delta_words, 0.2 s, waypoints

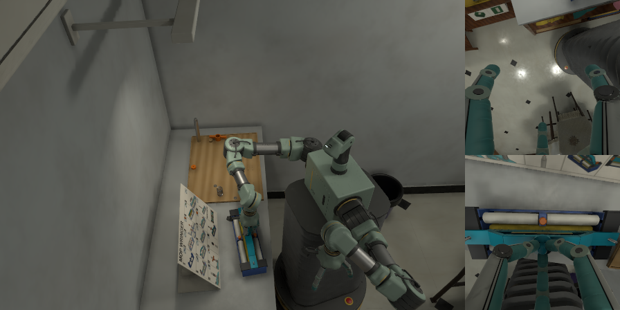R -15 1508 1000, -9 100 1, 32 2 95, 11, tips 0 -14 145, 12 7 145, -11 7 144. L 273 1295 673, 0 100 0, -30 0 95, 142, tips 0 82 147, 71 -41 147, -71 -41 147. Base. Camera 1624, -4 71 71, 100 6 0

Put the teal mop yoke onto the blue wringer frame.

R down 2 away 1 tipaway 0 close 11t499505498i495496497m506497497 L right 0 B500500500
